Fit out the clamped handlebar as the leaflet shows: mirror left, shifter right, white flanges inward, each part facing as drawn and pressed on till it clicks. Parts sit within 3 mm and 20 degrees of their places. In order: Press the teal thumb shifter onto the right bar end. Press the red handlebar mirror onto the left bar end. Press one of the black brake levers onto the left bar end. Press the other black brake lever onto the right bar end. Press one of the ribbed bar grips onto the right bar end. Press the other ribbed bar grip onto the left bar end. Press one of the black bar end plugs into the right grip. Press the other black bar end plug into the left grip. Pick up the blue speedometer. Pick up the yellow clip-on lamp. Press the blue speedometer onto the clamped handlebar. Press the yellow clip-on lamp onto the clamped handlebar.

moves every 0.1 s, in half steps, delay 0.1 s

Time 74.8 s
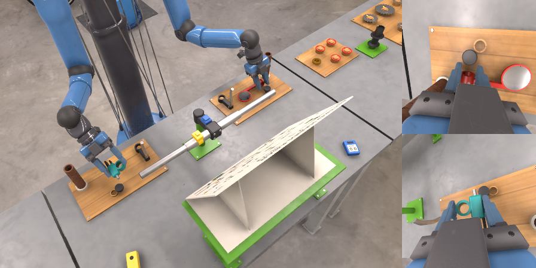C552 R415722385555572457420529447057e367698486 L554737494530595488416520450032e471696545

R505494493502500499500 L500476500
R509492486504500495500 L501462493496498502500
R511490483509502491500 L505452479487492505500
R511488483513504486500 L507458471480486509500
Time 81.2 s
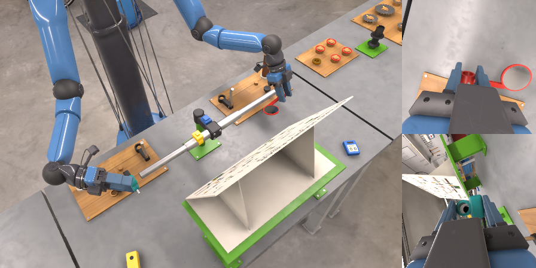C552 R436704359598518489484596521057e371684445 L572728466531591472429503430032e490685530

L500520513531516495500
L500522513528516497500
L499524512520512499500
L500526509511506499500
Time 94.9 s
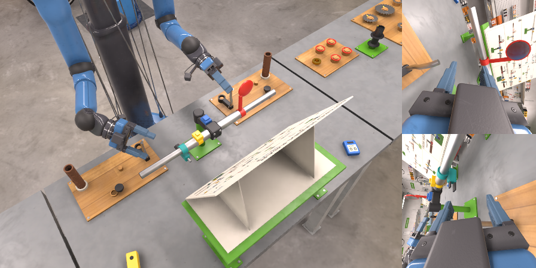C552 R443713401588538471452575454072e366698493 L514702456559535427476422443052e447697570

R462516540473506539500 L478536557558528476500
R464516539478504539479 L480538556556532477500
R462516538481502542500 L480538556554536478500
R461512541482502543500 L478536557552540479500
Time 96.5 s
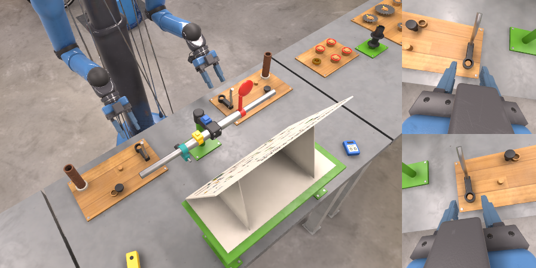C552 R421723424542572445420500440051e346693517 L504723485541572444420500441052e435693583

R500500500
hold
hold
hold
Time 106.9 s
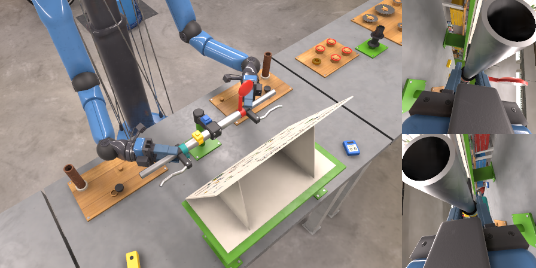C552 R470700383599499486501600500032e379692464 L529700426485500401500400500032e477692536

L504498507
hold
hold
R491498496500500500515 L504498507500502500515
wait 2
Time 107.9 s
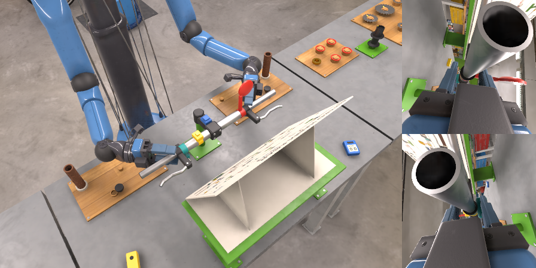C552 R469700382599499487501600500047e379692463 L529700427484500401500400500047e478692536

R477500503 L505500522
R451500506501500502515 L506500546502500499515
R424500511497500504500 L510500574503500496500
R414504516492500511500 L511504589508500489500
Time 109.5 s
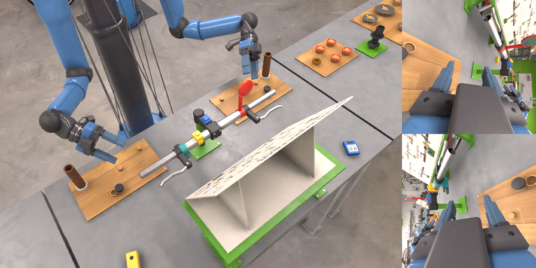C552 R419707391583549475445573460062e366698483 L537707479500549413445427460062e463698554

R436510507477500530500 L509508563523500470500
R433508506477500530500 L509508563523500470500
R432510504477500530500 L510508562523500470500
R433510502477500530500 L513508563523500470500
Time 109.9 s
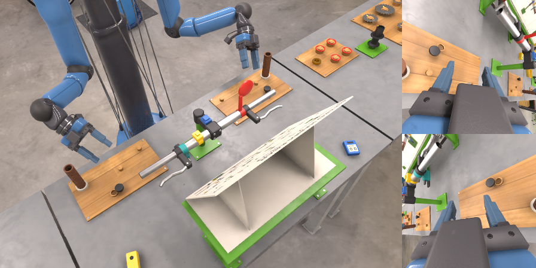C552 R404709393571562465431551449062e366698489 L539709493513561422430449449062e458698556

R433508502477500530500 L518508563523500470500
R431506498477500530500 L519508562523500470500
R430508496477500530500 L523506560523498470500
R425508490478500527500 L530506566522498473500
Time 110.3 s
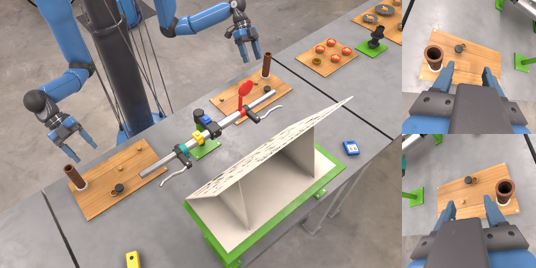C552 R389711393555569454422524442062e366698494 L543711507528569433422476443062e452698558

R417510480481502524500 L543510572519498476500
R432518475487502518500 L542518557513500482500
R471526475 L529526521
R498524483 L517522498
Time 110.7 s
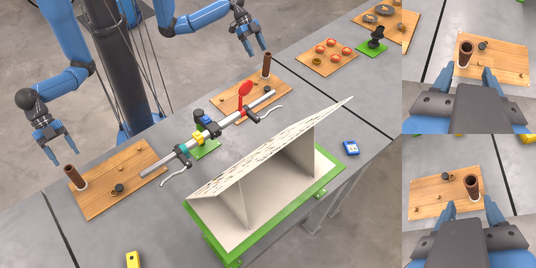C552 R372713390543571444420501441062e366698495 L551713521541571442419498441062e451698558

hold
hold
L498500501
hold
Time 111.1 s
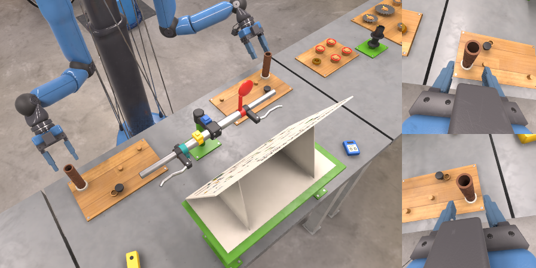C552 R372717387542571444419501441062e366698495 L553716521542571443419499441062e452698558

R503506496 L503506496
R508516489 L508516489
R515532481 L513532482502498499500
R522548473498498501500 L518550475
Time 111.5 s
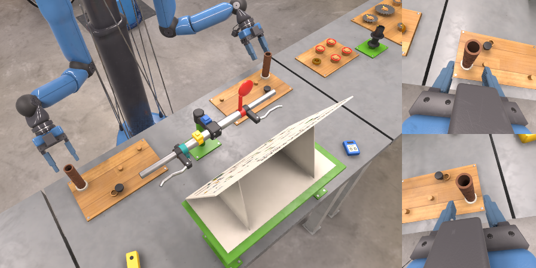C552 R373718386542571444419501441062e366698494 L554718520542571443420499441062e453698558

R522550473 L520550474
R517540480 L517538480
R511526487 L511526487
R506518490 L507516492
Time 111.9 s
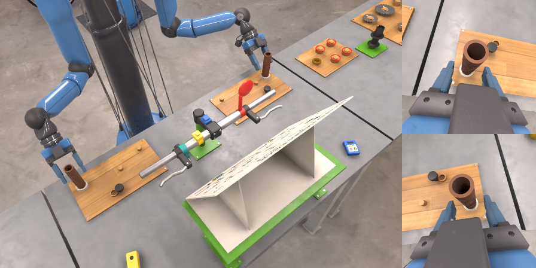C552 R377728381542571444420500440062e366698492 L558728515542571444420500440062e454698557

R503510494 L504510495
L501504497
R500500500
hold
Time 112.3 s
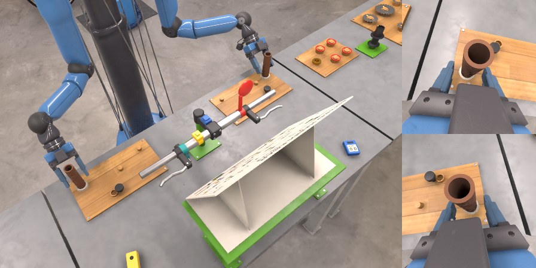C552 R378731379542571443420500440062e366698491 L559731513542571444420500440062e455698557

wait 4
R500500500
hold
hold
R500500500500500500460 L500500500500500500460
R500500500500500500460 L500500500500500500460
R500500500500500500460 L500500500500500500460
R500500500500500500460
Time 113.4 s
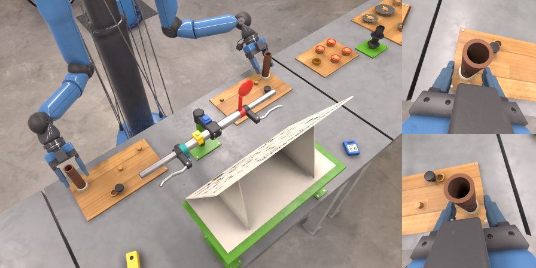C552 R378731379542571443420500440056e366698491 L559731513542571444420500440062e455698557

R501500502500500500460 L500498500500500500460
R500500500500500500469 L500498500500500500465
hold
R500500500
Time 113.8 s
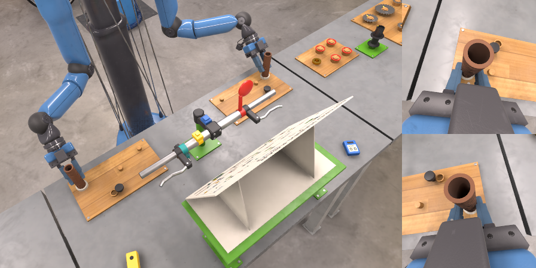C552 R378731379542571443420500440031e366698491 L559731513542571444420500440031e455698557

R500496500 L500498500
R500484500 L500484500
R502468499 L502468499
R511448494501500497500 L503450489498500501500
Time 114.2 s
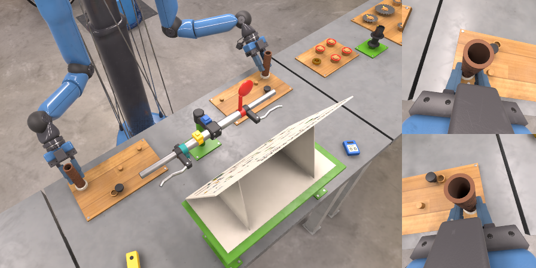C552 R378729379542571443420500440031e366698491 L559728513542571444420500440031e455698557

R523438488505500493500 L505438475495500507500
R535452484512500485500 L507452462488502515500
R542474480518500475500 L508472455481502524500
R544486481523500470500 L507484453479500529500
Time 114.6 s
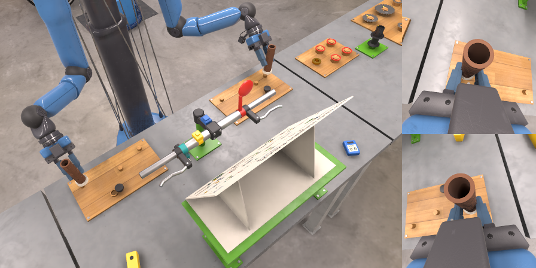C552 R384718377548570448420511441031e365698485 L560718507536570439420489441031e461698556

R541486483523500470500 L507488458477500530500
R535486486521500471500 L504488461477500528500
R534486487521498471500 L504486464477500528500
R535486486521498471500 L505486463479500529500
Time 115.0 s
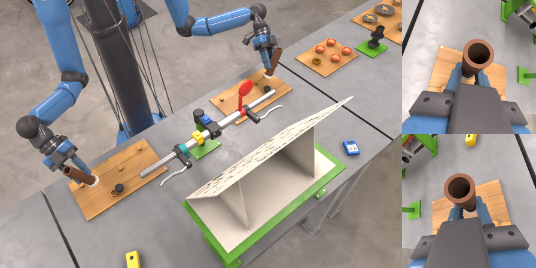C552 R393715373564565459426538445031e364697475 L561715497521566427426462445031e472696554

R537486485521500471500 L504486461479500529500
R536486483521500471500 L506486460478500527500
R535486484523500470500 L507486462477500528500
R535486484523500472500 L507484462477500530500
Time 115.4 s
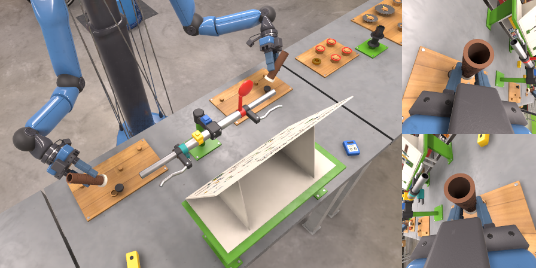C552 R401712369578555470437562453031e363694466 L562712489507556417437438453031e480694552

R535484484522500473500 L505484463479500529500
R535482484521500471500 L505484463478500527500
R535484484521502471500 L507484462477500528500
R535484484521502471500 L507484462478500527500
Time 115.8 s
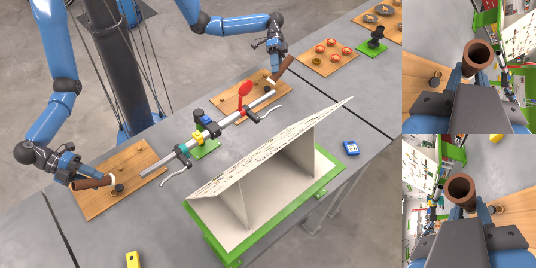C552 R409709365588541478454582465031e363692459 L564709480495542409453419465031e487691550

R535482484521500471500 L507484462479500529500
R534484482521500471500 L508484464479498529500
R534484482521500471500 L508482464478498527500
R532482483521500471500 L508482464477500528500
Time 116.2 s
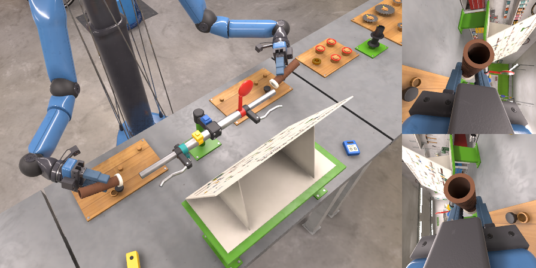C552 R417706361596523483473594480031e364689452 L565706472489525404474406479031e494688548

R531482481522500473500 L508482464477500528500
R538482478522500473500 L510482459478500527500
R542480478518500475500 L510482454482500525500
R539486488512500485500 L504486460489500517500
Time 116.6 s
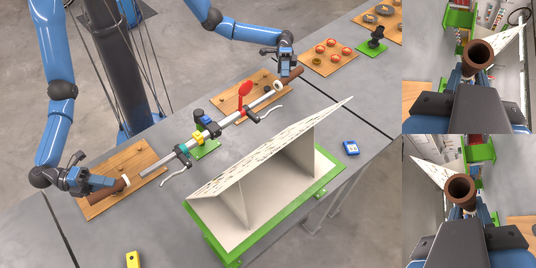C552 R425702357599505485495600496031e366684445 L567702463485505401495400496031e500684544

R534492500505500493500 L493492470
R518494504 L492494484
hold
hold
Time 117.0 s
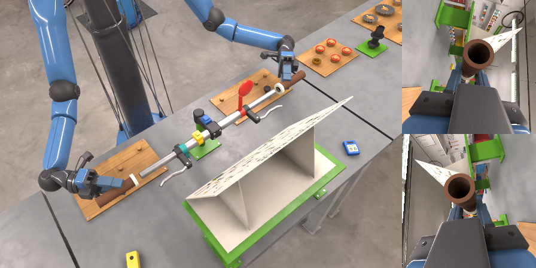C552 R431700356599500485500600500031e368683442 L567700457485501401500400499031e502682541

hold
R505502504 L494502497498500501500
R509502509501500502500 L488502490
R512500510 L485500490
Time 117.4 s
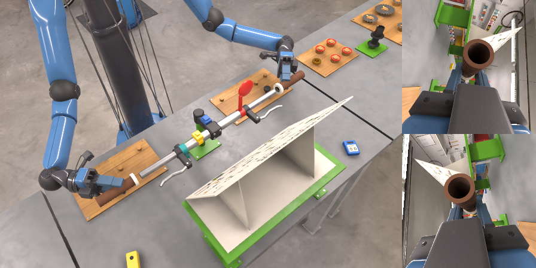C552 R431700357599500485500600500031e369683443 L566700456485500401500400500031e501682541

R510498511 L485498492
R509500509 L487498493
R508500507 L490500494
R504498507 L492500498
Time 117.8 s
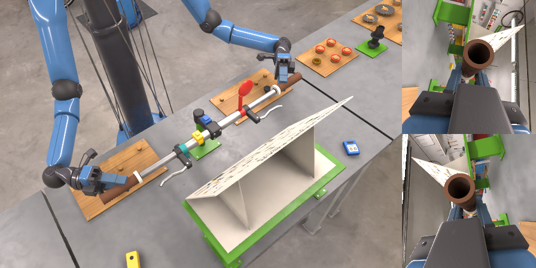C552 R434701358599501485499600500031e369685445 L563700455485500401500400500031e499684540

L494500501
R501502502 L497496499
R503504501 L500496496499500498500
R504500498500500500500 L502498495
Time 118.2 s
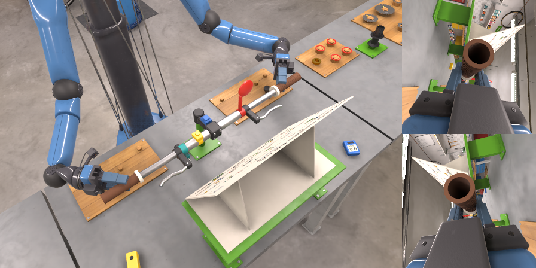C552 R434701359599500485500600500031e370685446 L562700454485500401500400500031e497685540

R504496498 L500502496
R503496501 L497504499
R500498504 L497502504
R503500505 L496500500
